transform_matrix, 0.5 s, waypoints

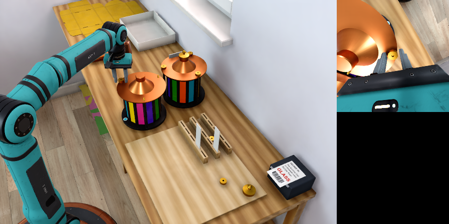R 544 291 187, 0 0 -100, -81 59 0, 34. Camera 84 -806 1072, 39 62 -68, 83 -56 -3
matrix: -0.586 -0.810 0.001 0.544 -0.810 0.586 -0.005 0.291 0.003 -0.004 -1.000 0.187; gripper: 0.034

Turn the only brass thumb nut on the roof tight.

matrix: 0.584 -0.812 0.002 0.544 -0.812 -0.584 0.000 0.290 0.001 -0.002 -1.000 0.186
